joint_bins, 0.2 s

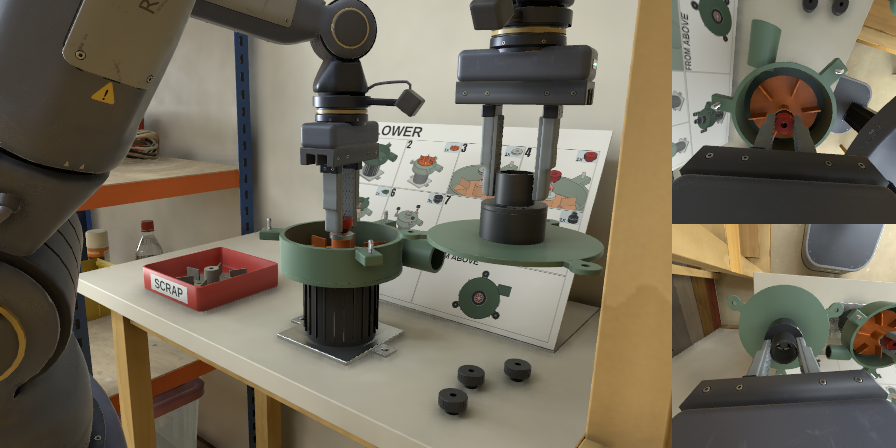R joints 25 18 26 81 -28 83 -9, 468 -339 227, 0 0 -100, -20 98 0, 35. L joints -56 55 -30 66 8 75 135, 472 -112 157, 0 0 -100, -98 -21 0, 25. Torso joints 452. Base. Camera -8 -564 304, 70 68 -23, 69 -72 0

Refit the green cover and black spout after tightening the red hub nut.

128 128 128 128 128 128 128 58 137 125 147 128 112 128 54 0 128 128 128 128
